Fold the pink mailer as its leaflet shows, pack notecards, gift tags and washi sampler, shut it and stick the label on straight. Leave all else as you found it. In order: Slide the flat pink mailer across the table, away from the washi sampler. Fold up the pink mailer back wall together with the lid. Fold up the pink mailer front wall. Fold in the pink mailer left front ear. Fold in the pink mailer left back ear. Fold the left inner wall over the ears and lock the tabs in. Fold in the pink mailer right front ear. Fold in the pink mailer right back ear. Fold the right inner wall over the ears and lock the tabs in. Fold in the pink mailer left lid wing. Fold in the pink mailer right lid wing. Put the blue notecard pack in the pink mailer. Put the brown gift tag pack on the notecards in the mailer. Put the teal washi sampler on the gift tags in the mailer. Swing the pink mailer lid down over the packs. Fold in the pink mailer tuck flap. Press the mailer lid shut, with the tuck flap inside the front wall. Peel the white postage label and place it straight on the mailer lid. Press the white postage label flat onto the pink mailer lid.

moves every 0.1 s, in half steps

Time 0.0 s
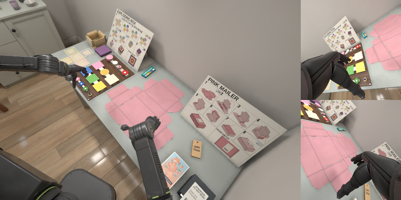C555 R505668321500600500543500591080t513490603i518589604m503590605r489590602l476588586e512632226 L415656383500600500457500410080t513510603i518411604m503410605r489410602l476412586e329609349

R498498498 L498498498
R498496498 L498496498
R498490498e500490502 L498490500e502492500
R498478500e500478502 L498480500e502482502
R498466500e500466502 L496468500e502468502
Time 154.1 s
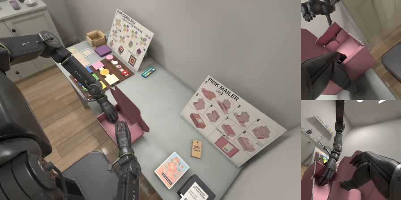C555 R472675319477567571479426563054t512509605i518574605m504577605r490579602l477576591e487628209 L447709357502600497433503574074t513504604i518417605m503417605r490417602l477418589e384616399

R580516401488466495500t500501499i500494500m500490500r500489500l500494500
R580534403490466495500t500502500i500495500m500495500r500496500l500497500
R582542407494464498500t500502500m499500500r500495500
R587548425496460500500t501514498i500493499m500498499
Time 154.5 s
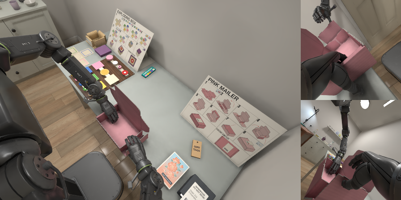C555 R485679302466571562465430562043t513511604i518567605m504568605r490570603l477569592e495618208 L447709357502600497433503574074t513504604i518417605m503417605r490417602l477418589e384616399

R585552449500460502500t502525495i499487498m500494499
R555566483502468502500t500502500i500499500m500498500
R517578515502480504500t499490502i500505501m500500501
R475564545
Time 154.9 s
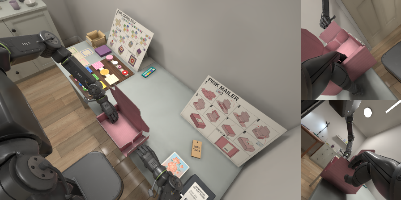C555 R496689297454570555455428553030t513521604i518562605m503565605r490567603l477568592e497626219 L447709357501600497433503574074t513504604i518417605m503417605r490417602l477418589e384616400

R450536563498496500500
R439510570492496497500t500497500
R442498568484494493500
R448496563479492491500
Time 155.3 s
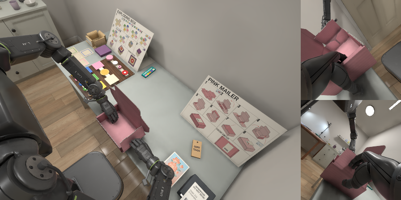C555 R487693307452572551453430554041t512513605i518566605m504566605r490567603l477568592e496631225 L447709357502600497433503574074t513504604i518417605m503417605r490417602l477418589e384616400

R456496555475494488500
R465502544479496489500
R476510531483498489500
R487518517481498489500
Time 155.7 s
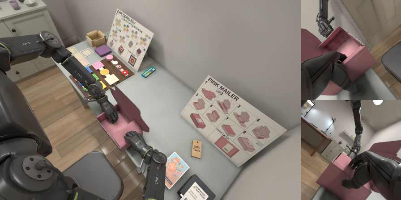C555 R481694315456581540447441561040t512513605i518566605m504565605r490567603l477568592e498630228 L447709357502600497433503574074t513504604i518417605m503417605r490417602l477418589e384616399

R495522508475496488500m500502501
R498522502467494484500m500502501
R498522502463494480500
R498522504461496475500
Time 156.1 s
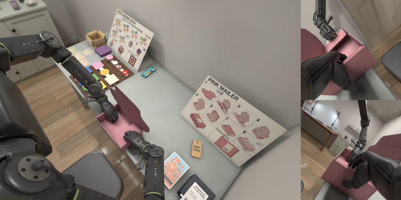C555 R480698315462589524441457568042t512513605i518566605m504568605r490567603l477568592e502627232 L447709357502600497433503574074t513504604i518417605m503417605r490417602l477418589e384616399

R498522504462498473500
R500524502462500472500 Lm502503503
R500526500466500472500m499498500
R502520498475500478500
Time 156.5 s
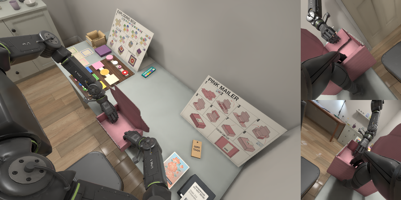C555 R481702315477597504435482574042t512513605i518567605m504568606r490568602l477568592e507622238 L447709357502600497433503574074t513504604i518417605m503416605r490417602l477418589e384616400

Rm499498500
Rm500498500r500499499
Ri500499500m500497500
Lm501504502
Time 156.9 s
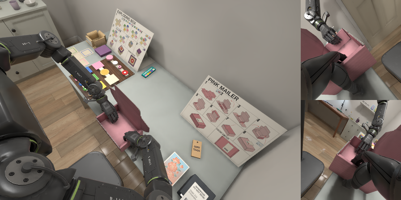C555 R481703315482598499434489575042t512513605i518567605m503568606r490568602l477568592e508620240 L447709357502600497433503574074t513504604i518417605m504416605r490417602l477418589e384616400

Ri500498500r499498500
R500502500498500498500t500505500i500499500m500499500r500500501l500496500
R502504500496500496500i500500499
R502506500494500496500t500505500i500501500 Lm501504502
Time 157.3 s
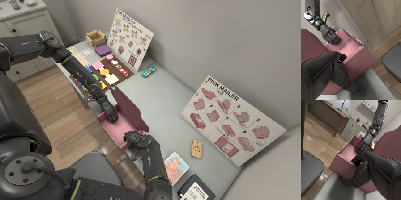C555 R481703315483599498434490575039t512516605i518567605m503567606r489568602l477565592e508620240 L447709357502600497433503574074t513504604i518417605m504417605r490417602l477418589e384616400

R502508500492500494500t500505500i499500500l500496500
R502508500492498494500t500504500i500500501l499500500
R500508500492498494500t500504500l499501500
R500508500492498494500t500504500 Lm501505503
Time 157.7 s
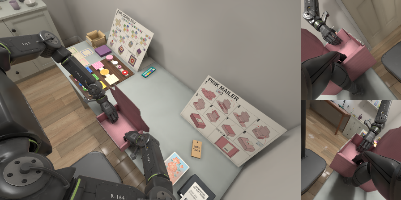C555 R481704315487599494433496574035t513520605i518568606m503568606r490568603l477565592e509620242 L447710357502600497433503574074t513504604i518417605m503417605r490417602l477418589e384616399

R502508500492498494500t500504500l500501500
R502508500492498494500t500504500
R502508500492498494500t500504500
Ri500500499m500499500 Lm501505502
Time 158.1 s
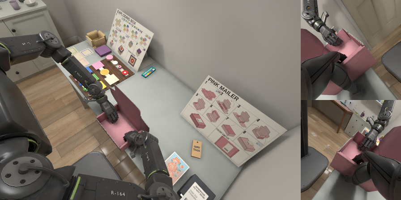C555 R482705315490599490432501574031t513525605i518568606m503569606r490568603l477566592e510619244 L447709357502600497433503574074t513504604i518417605m503417605r490417602l477418589e384616399

R502506498498500500500t500504500
R502504496502500504500t500504500
R504504496505500508500t500504500m500499500
R504502496505500508500t500504500r500500499
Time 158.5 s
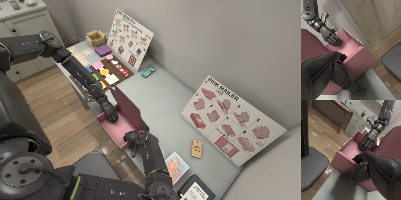C555 R482705315489599490432500573027t513529605i518569605m503569606r490569603l477566592e509620244 L447709357502600497433503574074t513504604i518417605m503417605r490417602l477418589e384616399

R502502498505502508500t500504500
R502500498505502508500t500504500m500499500 Lm501506502
R502500498507500508500t500504500
R502500498507500508500t500505500
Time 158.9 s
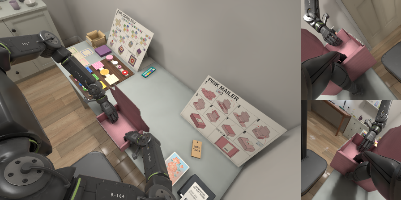C555 R482706315484599494433494574024t513533605i518569605m503570606r490569602l477566592e508621243 L447709357502600497433503574074t513504604i518417605m503417605r490417602l477418589e384616400

R502500498508500506500t501514494i499492500m500495499r500498500
R502498498506500506500t503526485i499483498m501490498r500496500l500498500
R500498498505500508500t505535475i499477495m501486496r500494500
R500498500505500508500t505533477r500494500l500497500
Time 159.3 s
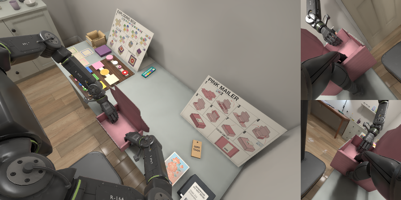C555 R482706315480598498433488573018t513537604i517567605m503568605r490568602l477566592e507623241 L447709357502600497433503574074t513504604i518417605m503417605r490417602l477418589e384616400

R500498500507500508500t505533478i500478495r500494500l500497500
Rm500488497r500494499l500496500
R498496502504502504500m500490498r500494499 Lm501504503
Ri499482496r500495499l500497500
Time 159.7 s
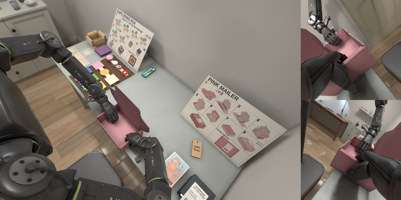C555 R482706314476597501433483572011t513538603i518562605m503563604r490563601l477563592e506624240 L447709357501600497433503574074t513504604i518417605m503418605r490417602l477418589e384616400

hold
Ri499485496m500495499r500496500l500499500
Rm500496499l500501500
Lm501503502
R498496504500500500500t504528482i500488497m500497499
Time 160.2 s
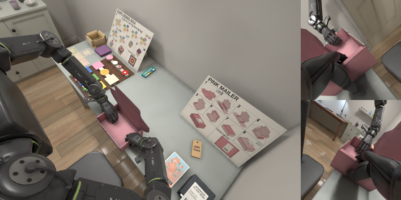C555 R482706314476597501433483573010t513538603i517561605m503562605r489562602l477563592e506624240 L447709357502600497433503574074t513504604i518417605m503418605r490417602l477418589e384616400

R496496504494500494500t503521488i500492498m500499499r500498500l500499500
R496498506487500487500t502515493i500496499m500501500r500499500l500498500
R494500506481500481500t501511495i500498499m500502500
R494502508481500479500t501508497i500499500l500501500
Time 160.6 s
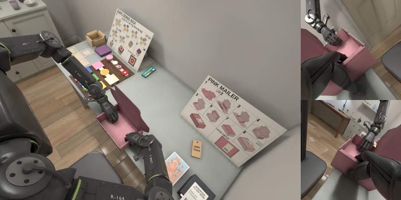C555 R482706314483598494432493573012t513538603i518562604m503563604r489562602l477562592e508622242 L447709357501600498433503574074t513504604i518417605m503418605r490417602l477418589e384616400

Rt500506497i500500501r500499500l500502500 Lm501503502
R496502504493502492500t500504498i500501500m500501500
Rt500504498i500501500m500502500
Rt499503499 Lm501503503
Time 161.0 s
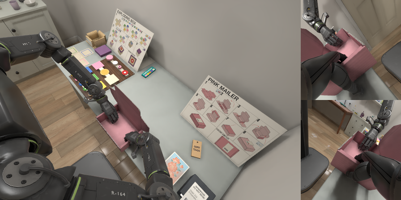C555 R482706315488599490433500574015t513536603i518563605m503565605r489562602l477564592e509620244 L447710357502600497433503574074t513504604i518417605m503417605r490417602l477418589e384616400

Rt500504498
Rt500504499
Rt501513495i499496500m500498500r500498500l500499500
Rt503525487i499488498m500494499r500496499
R498500502502498502500t505533478i499483496m500491498r500495499l500498500
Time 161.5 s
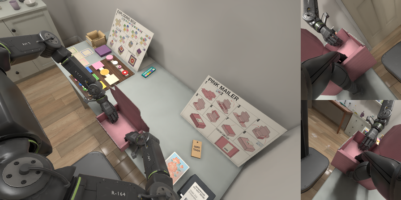C555 R482706315488599490433500574011t513538603i517562605m503563604r489562602l477563592e509620244 L447709357502600497433503574074t513504604i518417605m503417605r490417602l477418589e384616400

R498500502506498506500l500499500
R498500502509500511500t505533478i500482495m500492498r501494499l500498500
R498496504513500515500t504530480l500498500 Lm500501502
R498496504515500515500i500485495r500496500 Lm500500502
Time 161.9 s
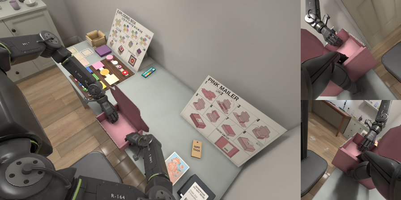C555 R482706314482598494432492573004t514542602i517558604m503559603r490558601l477562592e508622243 L447709357502600497433503574073t513504604i518417605m504419605r490417602l477418589e384616400

R498494504515500515500l500498500 Lm500499502
R498494504511502513500
Rt504531478r500502500
Rr500504500 Lm500499502
